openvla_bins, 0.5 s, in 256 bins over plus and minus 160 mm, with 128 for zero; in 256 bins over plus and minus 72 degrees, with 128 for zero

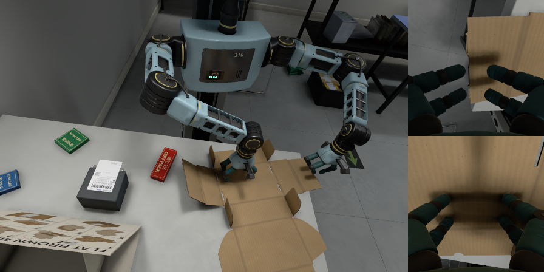R 123 144 899, -11 65 75, -97 9 -22, 69, tips 19 -42 129, 19 43 129, -19 43 129, -19 -43 129. L 434 138 948, -34 66 67, -91 -7 -40, 24, tips 19 20 109, 19 -20 109, -19 -20 110, -19 19 109. Base. Camera 770, 11 -65 -75

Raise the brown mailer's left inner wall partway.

128 128 128 128 128 128 159 128 128 128 128 128 128 128 128 128 128 128 128 127 133 133 128 128 128 53 128 128 128 128 128 128 128 128 128 128 128 128 128 128 128
